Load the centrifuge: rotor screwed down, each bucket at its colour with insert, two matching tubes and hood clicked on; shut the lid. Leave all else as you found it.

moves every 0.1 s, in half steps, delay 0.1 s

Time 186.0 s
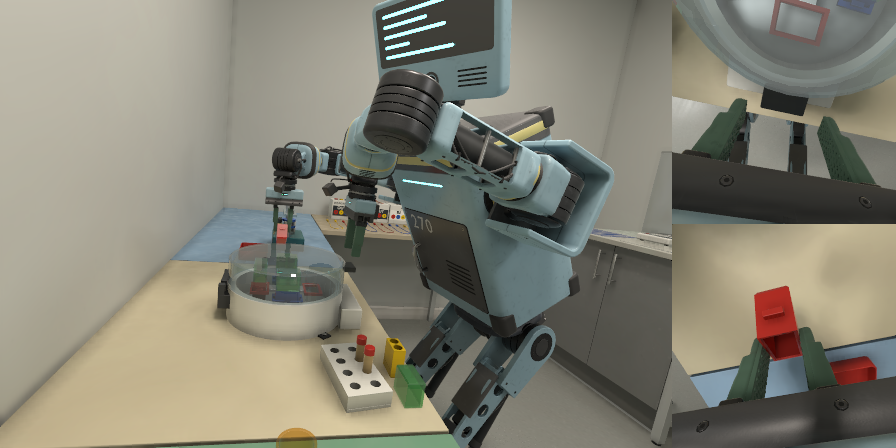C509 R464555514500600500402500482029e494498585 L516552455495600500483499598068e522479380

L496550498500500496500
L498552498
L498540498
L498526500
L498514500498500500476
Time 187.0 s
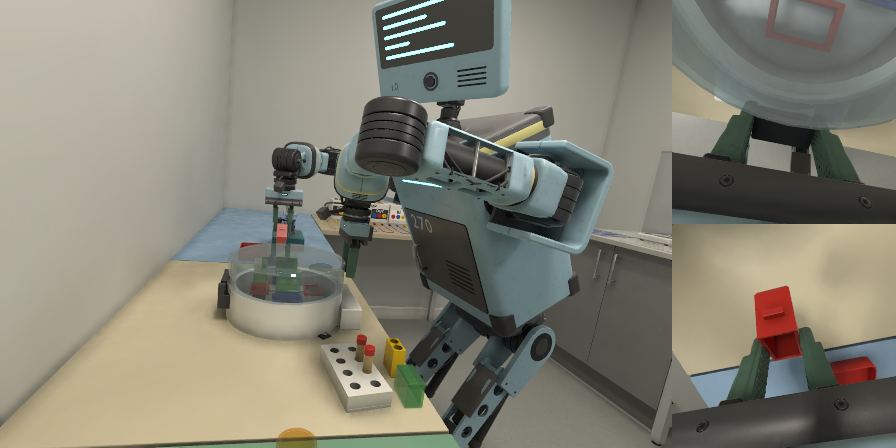C509 R464555514500600500402500482029e494498585 L515564455497600499483500599050e520488381

L492462496500500508500
L480428495497500516500e516442497
L468400491493500522500e522424503
L453380490495500528500e530422495
L441376489495500530504e534424494
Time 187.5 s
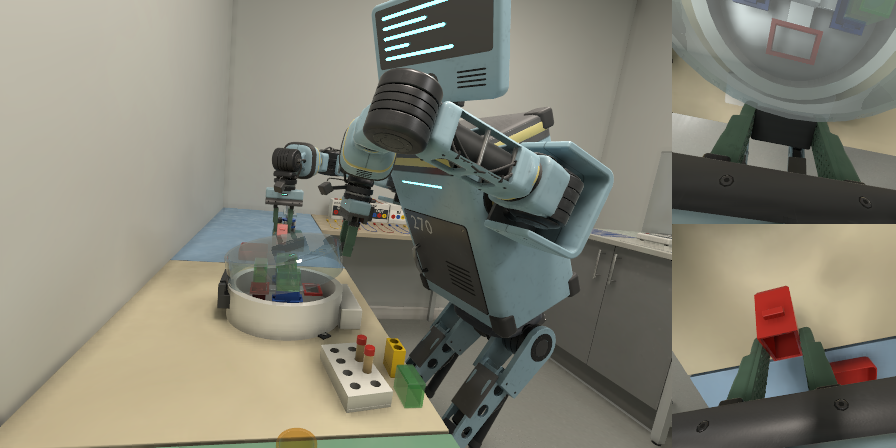C509 R464554514500600500402500482029e494498585 L510548454487599498483500599050e522479381

L425378485490500535500e532426505
L413384484494498536500e532440499
L403394480494498538500e526450503
L395402479494498534500e520462505
L387414477493498532500e512474509
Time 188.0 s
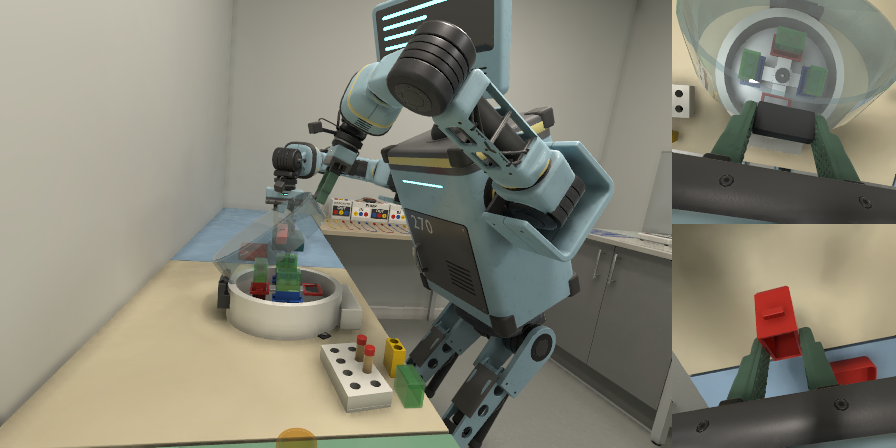C509 R464554514500600500402500482029e494498585 L490519451463593494483499599050e530463380

L383424477496498534500e507482512
L377436476494500534500e501490514
L373446474493498532500e493498520
L371460474493498532500e485510525
L367472472495500532500e481518523
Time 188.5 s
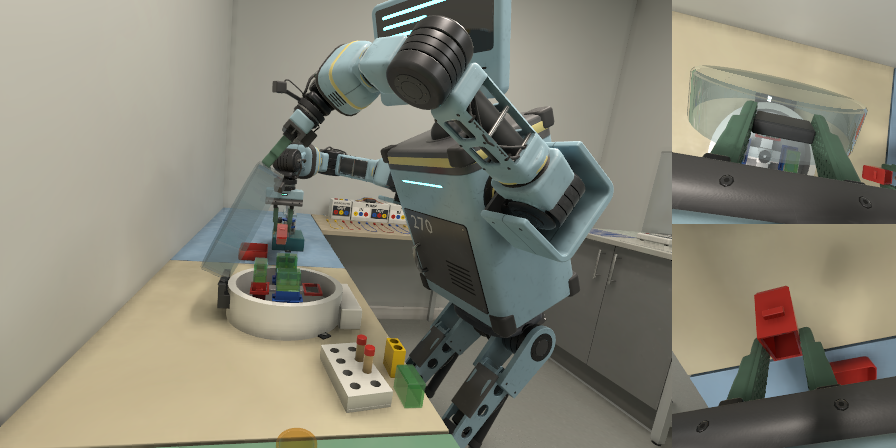C509 R464555514500600500402500482029e494498585 L455502445438578490484499599050e529461385

L369486472493498532500e475526529
L373498474493496530500e472532535
L397506477495500524500e475534525
L423510482495496520500e481526525
L449510486499498514500
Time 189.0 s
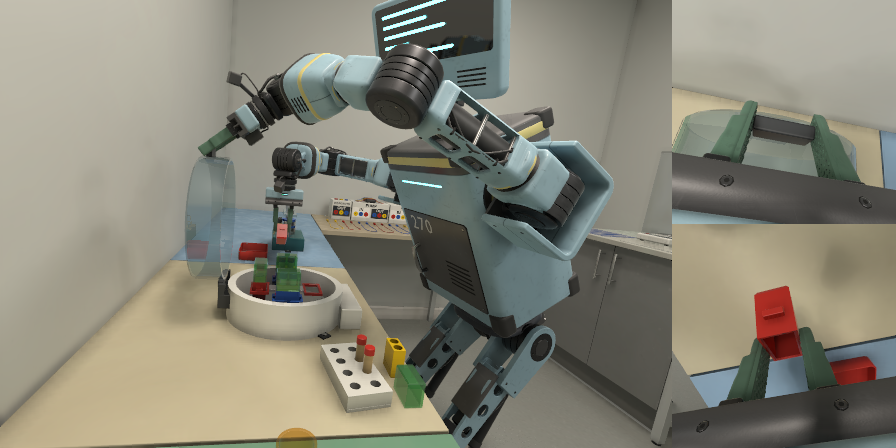C509 R464555514500600500402500482029e494498585 L426501440423562487483499599050e523469392

L465508490498500508500
L476506491498498506500
L480506491498498506500
L488504493
hold
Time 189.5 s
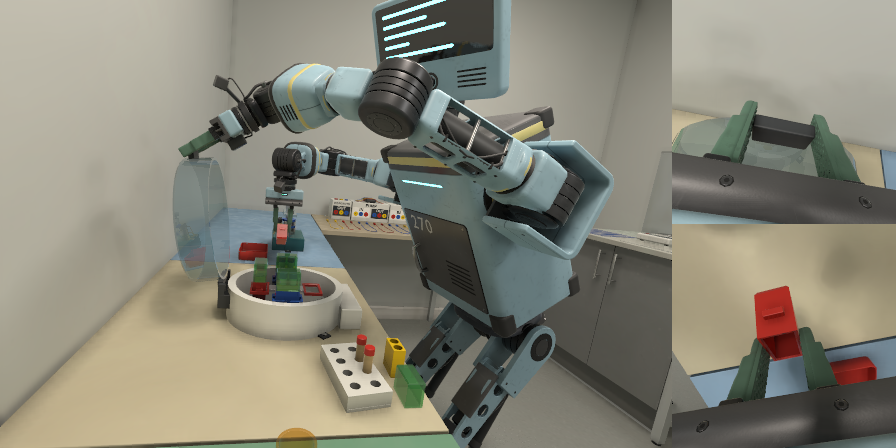C509 R464555514500600500402500482029e494498585 L419502439420558487484499599050e521472394

hold
hold
L500502494500498502518
hold
hold
hold
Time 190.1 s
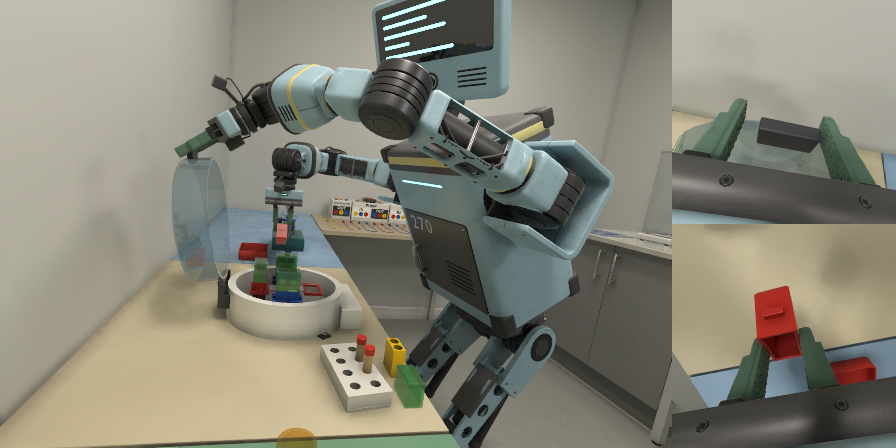C509 R464555514500600500402500482029e494498585 L419503438419558486483499599068e521472394

L500492504
L500476502
R500490498 L502454500
R502476496 L504436498500500498500
R511464477506500502500 L513444485502500492500e514472499
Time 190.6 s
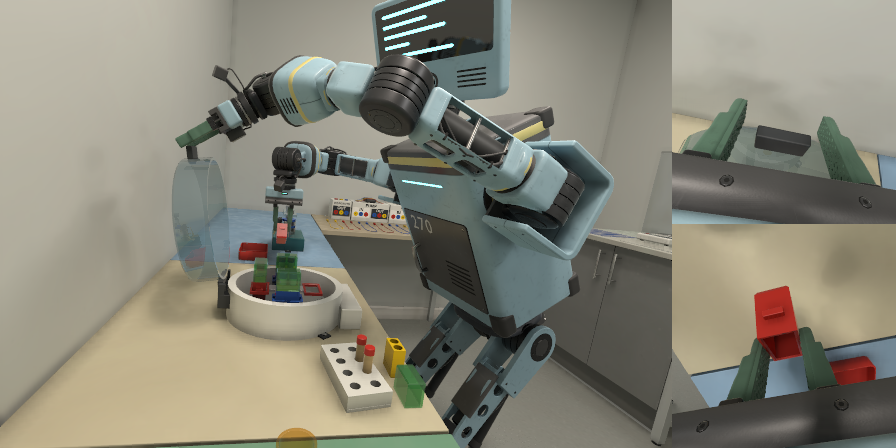C509 R464552513500600500402500482029e494497584 L419493438420558486483500599068e522469396

R527460445516500503500 L528478465503500484500e517478473
R540468414524500503500 L545512438505500476500e519488443
R547484396528500505500 L560540417507500468500
R549496392530500505500 L570552409506500464500
R553502391530500505500 L574558406506500462500
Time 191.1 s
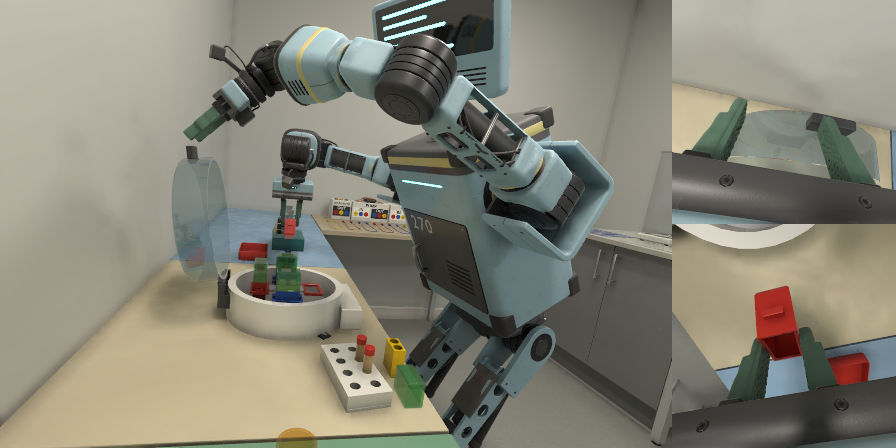C509 R473546494496598519402500482029e482491565 L430495424433573489483499598068e526466385

R553504389528500505500e472448323 L576556406508500460500e532516420
R553502387528500505500e492446318 L578556404508500460500e535516426
R553504387528500507500e514458317 L580554404506500460500e535524430
R553514391530500505500e530480320 L578554406506500460500e533526438
R546534406526498505500e541496342 L576554406506500460500e533526444
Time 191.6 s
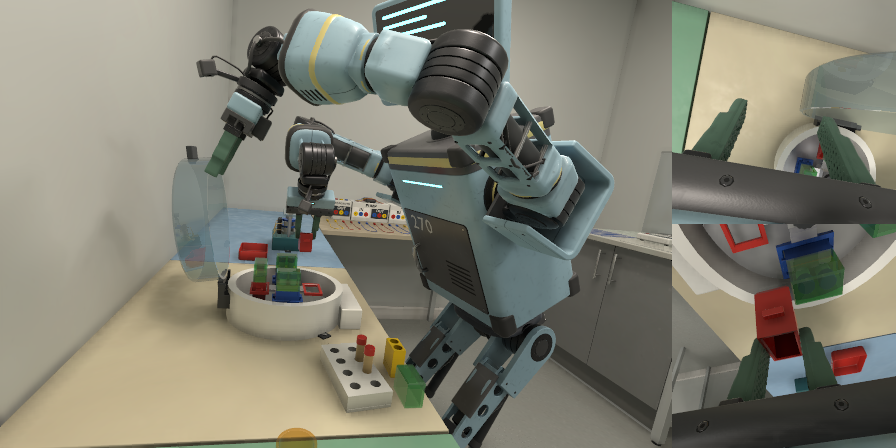C509 R487547465492589546402500483029e475481518 L451510398463593494483499599068e535471363

R535560428518498503500e538516376 L576552406506500460500e534530448
R520568457510500502500e526530421 L574552410506500462500e530528455
R509556482 L566552419506500466500e528528461
R502536496 L549562440505500474500e521532469
L526580467501500486500e511536477
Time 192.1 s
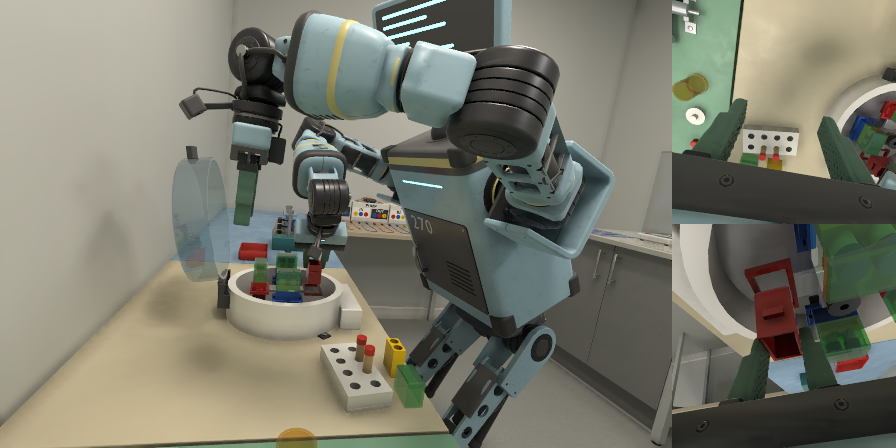C509 R494562451491582556401501483029e483486490 L471526373497600500483499599068e545481348

L511578487500500494500
L504558498
L500534500
L498514500
hold
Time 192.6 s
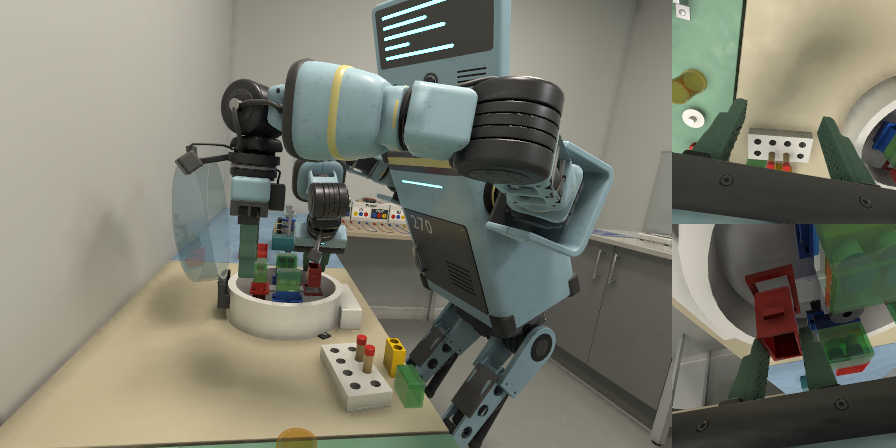C509 R493562451491582556402501483029e483486490 L472540372500600500483500599068e545487346

L500500500
R500500500502500502500
hold
hold
R498504506
R498508510502498500500
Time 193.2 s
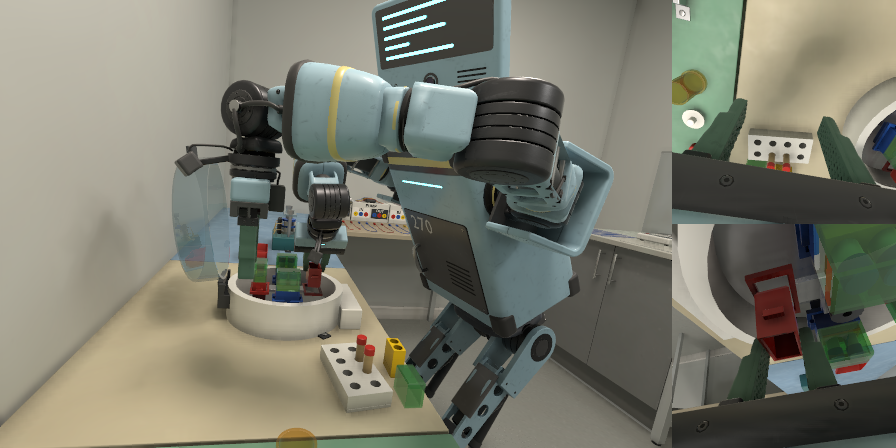C509 R493562452490582557402500483029e483486489 L472540372500600500483500599068e545487346

R498512508
R500514502
R500518500
R500520500
R500524500
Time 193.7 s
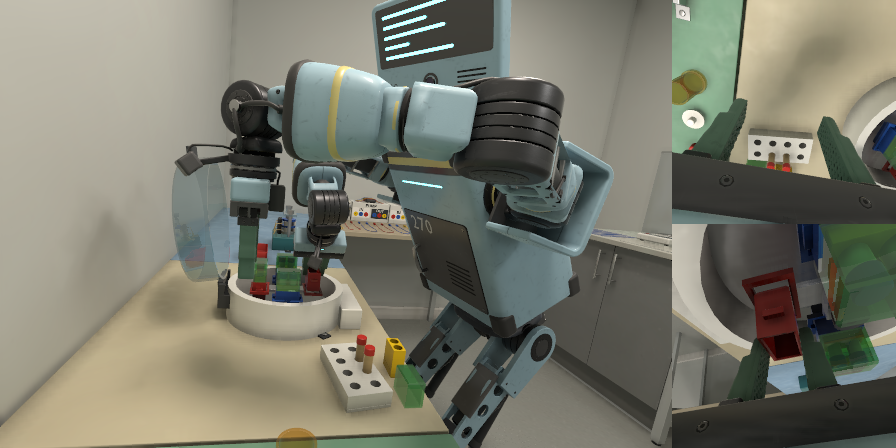C509 R493566453489581558402500482029e483489489 L472540372500600500483500599068e545487346

R500528500
R500526500
R500518500
hold
R500502500
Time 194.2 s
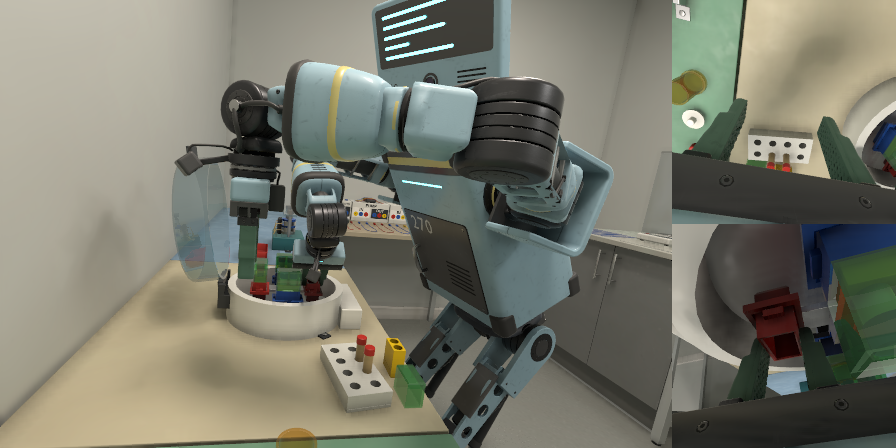C509 R493572453489581558402500482029e483492488 L472540372500600500483500599068e545487346

hold
hold
hold
hold
hold
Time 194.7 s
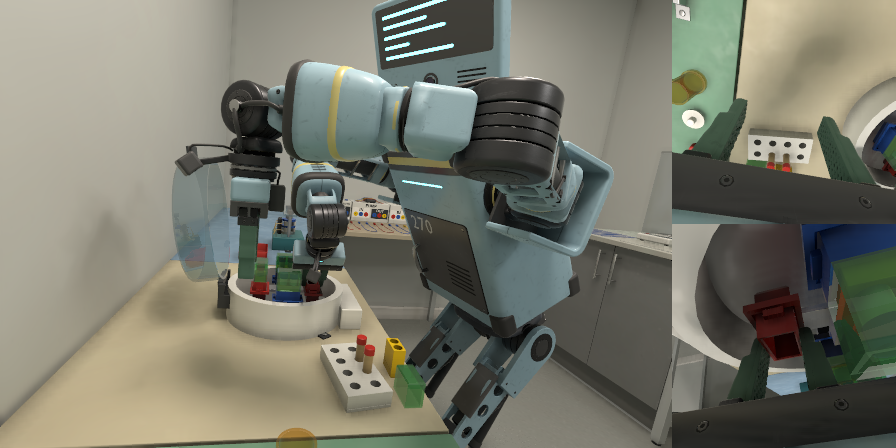C509 R493572453489581557402500482029e483492488 L472540372500600500483500599068e545487346

hold
hold
hold
hold
hold
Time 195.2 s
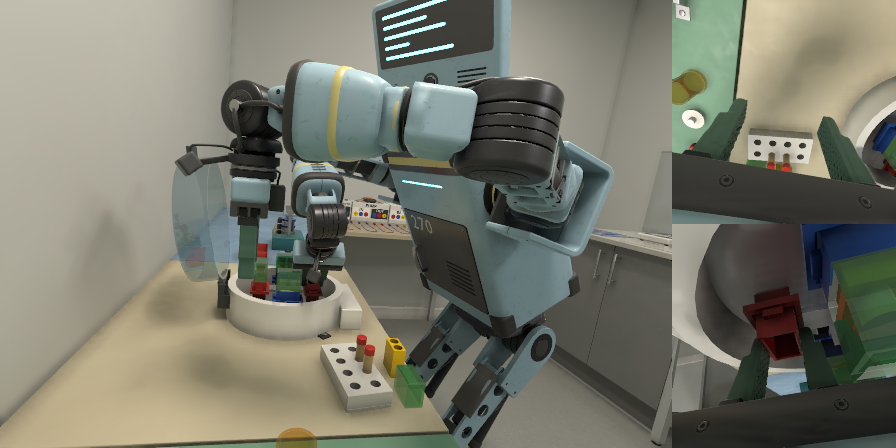C509 R493572453489581557402500482029e483492488 L472540372500600500483500599068e545487346

hold
R500502500500500500512
hold
hold
hold
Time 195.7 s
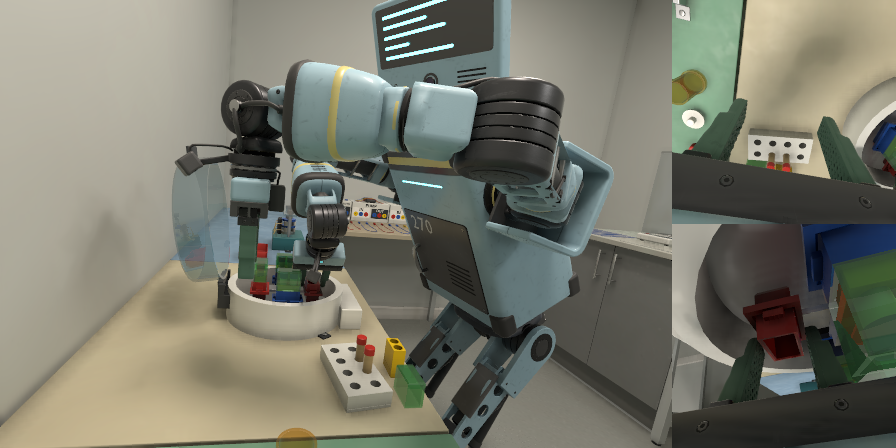C509 R493572453489581557402500482041e483492488 L472540372500600500483500599068e545487346

R500492500 L506502504
R500480500 L518508507500500498500
R500456500 L541518516502500496500
R500428500 L569532527502500492500
R496416506498500500500e498472510 L590542536502502492491e541508470
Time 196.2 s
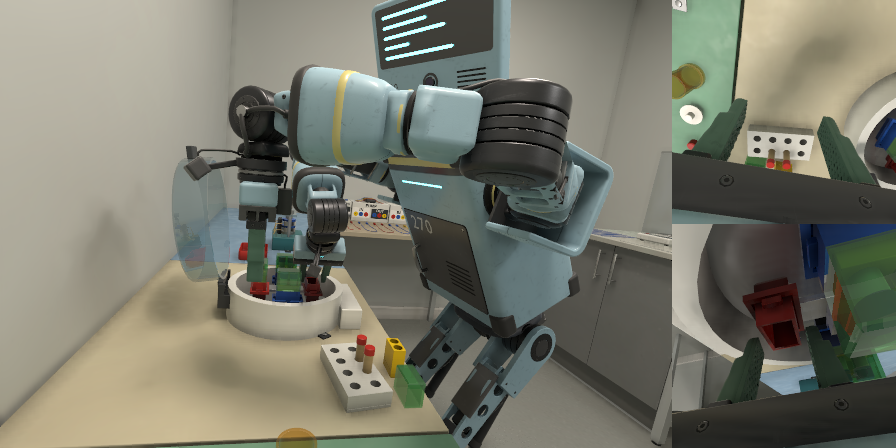C509 R493566453489581557402500482041e483487490 L478543374502600501483499599068e549489342

R489428519492500498500e494446544 L602548543502502490500e541510468
R474452541484500497500e483448575 L606550545501502488500e541516472
R457476564474500495500e471464615 L608550545502502490500e539516474
R446496583468500493500 L608554545501500488500e533524478
R440498591466500494500 L608548545503500488500e527522485
